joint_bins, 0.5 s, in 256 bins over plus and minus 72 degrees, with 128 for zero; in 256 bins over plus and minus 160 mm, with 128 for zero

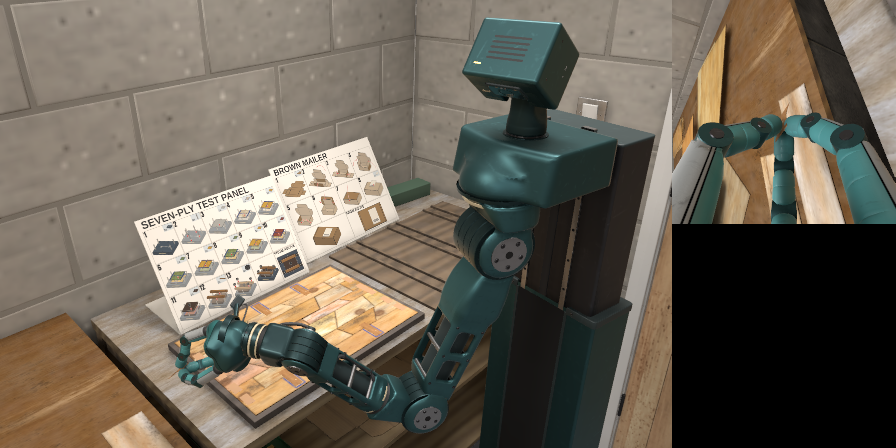R joints 18 15 120 -43 -49 -145, 550 -272 175, 58 -58 -58, -31 49 -81, 3, tips 0 -11 152, 8 5 152, -8 5 152. Torso joints 577. Base. Camera 743 595 867, -46 -77 -44, -85 53 -3

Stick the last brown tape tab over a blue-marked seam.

128 128 128 128 128 128 3 128 128 128 128 128 128 128 128 128 128 128 128 123
